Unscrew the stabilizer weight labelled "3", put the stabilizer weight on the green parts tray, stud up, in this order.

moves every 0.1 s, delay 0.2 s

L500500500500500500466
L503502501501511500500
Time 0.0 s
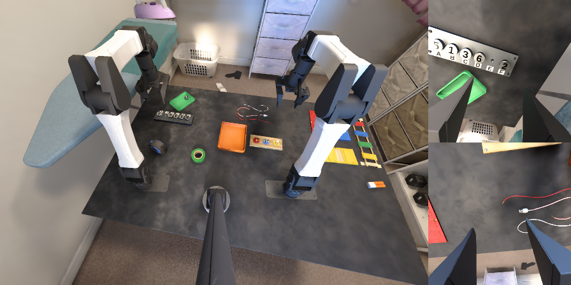C560 R583629366499600501400499506075 L435629374501600501400501504075

L508505503501528500500
L514509504502547501500
L521512506503564501500
L524514507503573501500
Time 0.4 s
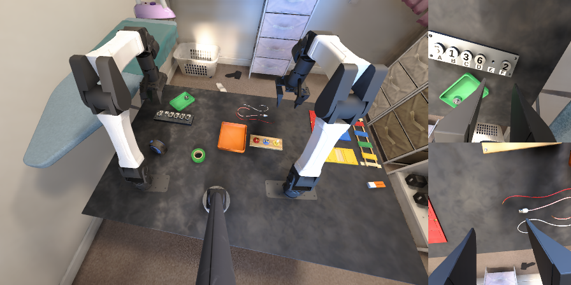C560 R583629366499600501400499506075 L437629374501600500401501515041

L525514509504578501500
L524515510504580501500
L523516511504581501500
L521516512504582501500
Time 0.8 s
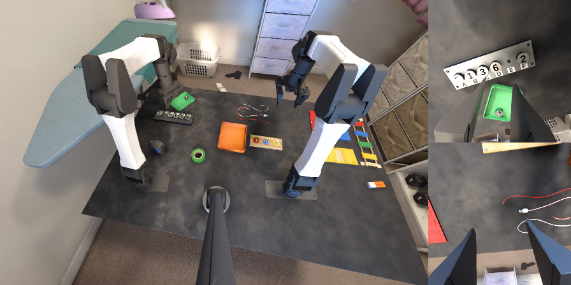C560 R583629366499600501400499506075 L445634373501600500429501571041

L520517513504582501500
L518517512504581501500
L516518510504581501500
L512517508503575500500
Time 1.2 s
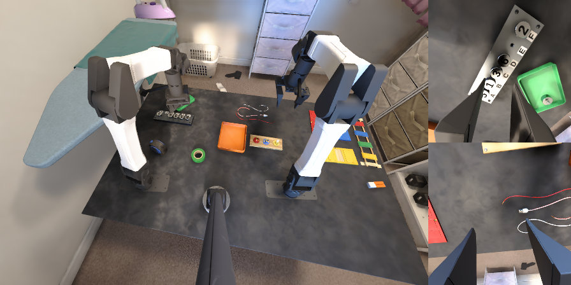C560 R583629366499600501400499506075 L451639373501600500495501600041

L509515506503566500500
L506512505502551500500
L503508503502534500500
L501505502
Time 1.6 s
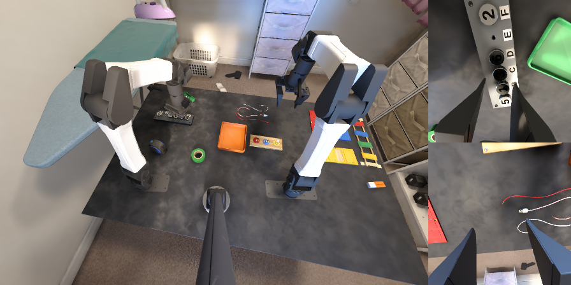C560 R583629366499600501400499506075 L454645372500600499558501582041

L500501503502511500500
L500500503
hold
hold
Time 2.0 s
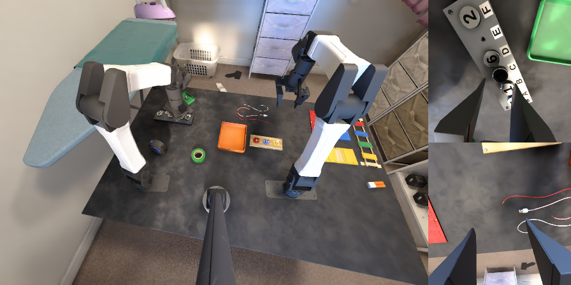C560 R583629366499600501400499506075 L454647372500600499573501568041

L501505504
L502514506503501500500
L502519506
L500519504501501500500
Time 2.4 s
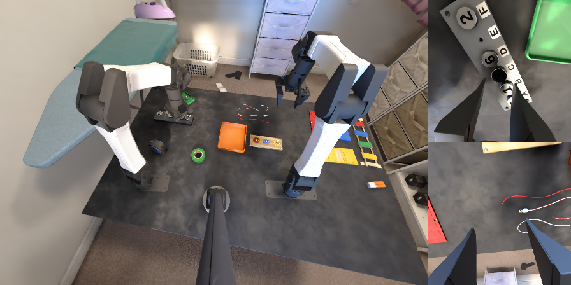C560 R583629366499600501400499506075 L454647372500600499574500567041

L500512504
L501507503501501500500
hold
L501503502
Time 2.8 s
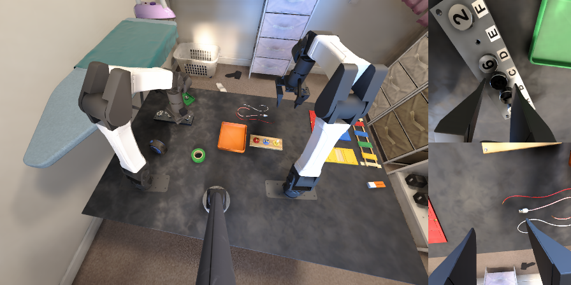C560 R583629366499600501400499506075 L454652372500600499574500567041

hold
L500502501
L499503501
hold
L499503501
hold
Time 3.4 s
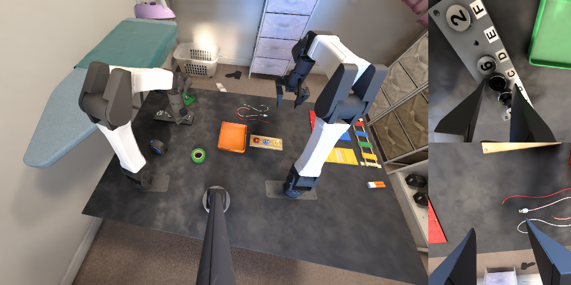C560 R583629366499600501400499506075 L454653373500600500575500567041

hold
L500502500500501500481
hold
hold
hold
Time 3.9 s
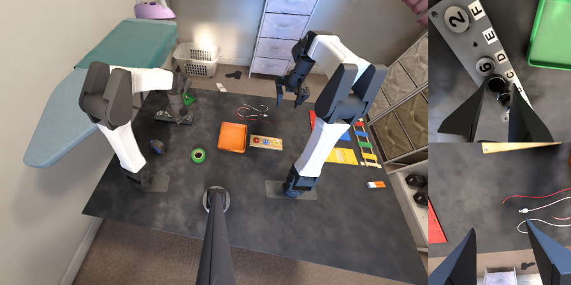C560 R583629366499600501400499506075 L454653373499600500574500567028

hold
L501502499500487499497
L499501495500464499500
L499501493499439500500
L499501492499419500500
L501501492499407500500
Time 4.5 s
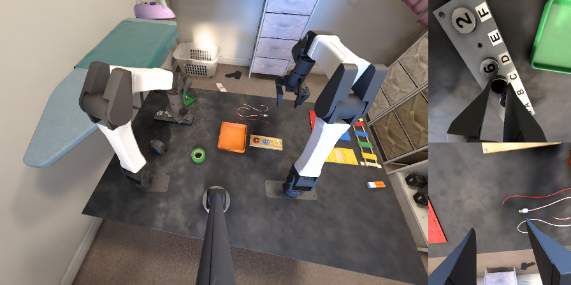C560 R583629366499600501400499506075 L454653372499600500570501571024

L504501492500402500500
L506500493501400500500
L508500494501399500500
L509501496501399500500
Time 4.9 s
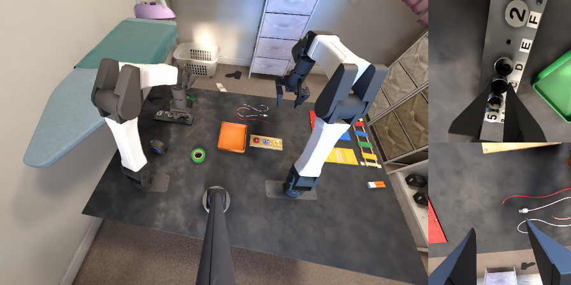C560 R583629366499600501400499506075 L453653372499600499506501600024

L510501499501399499500
L510501501501398499500
L512502505502396499500
L512502507502389499500
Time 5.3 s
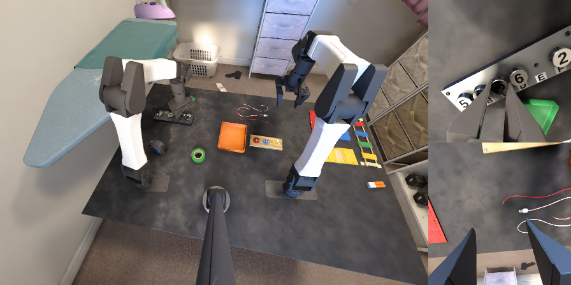C560 R583629366499600501400499506075 L453653372499600499428500569024

L511503509502393499500
L508503511502397499500
L507503513503398500500
L506502514502387501500
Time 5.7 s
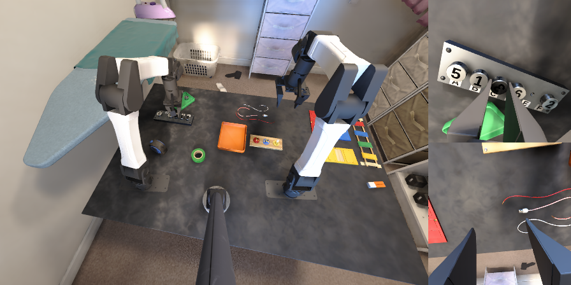C560 R583629366499600501400499506075 L454652372500600499401499485024

L504501515499369502500
L503500514496354503500
L503498510491344503500
L500500500499506500500
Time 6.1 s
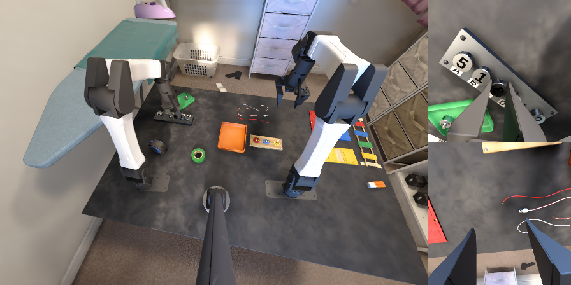C560 R583629366499600501400499506075 L453652371507600504409508459024

L500500500500500500500
hold
hold
hold
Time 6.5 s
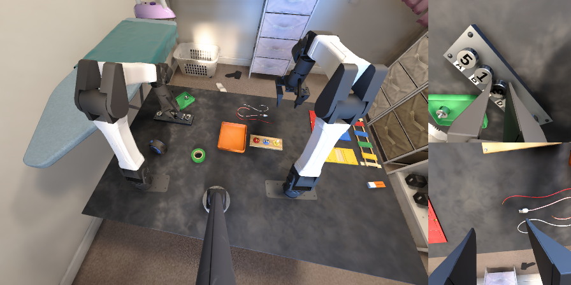C560 R583629366499600501400499506075 L454652371510599510413514452024

R500500500
hold
L499499495493485504503
L496497490488504509500
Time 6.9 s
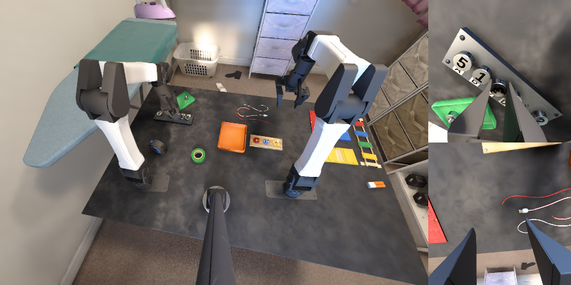C560 R583629366499600501400499506075 L454652371512599511407515467024

L494496489485520512500
L495495492484532513500
L496493496487539511500
L496491499492542506500
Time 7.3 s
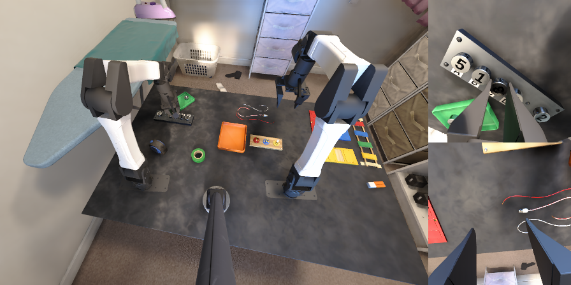C560 R583629366499600501400499506075 L454652372507600506404509474024

L496490502496549502516
L496492504499561499500
L496498505499575498500
L496502506499587498500
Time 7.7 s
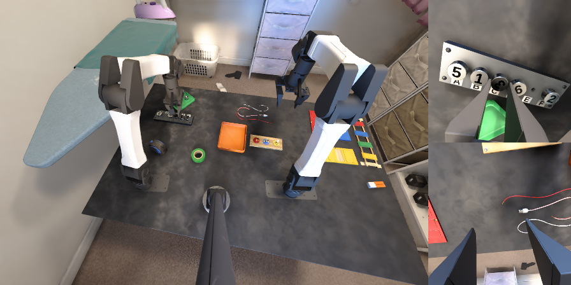C560 R583629366499600501400499506075 L454650373499600497400499507029

L498505508499594498500
L499506509500597497500
L501506510500599497500
L503506509500599497500
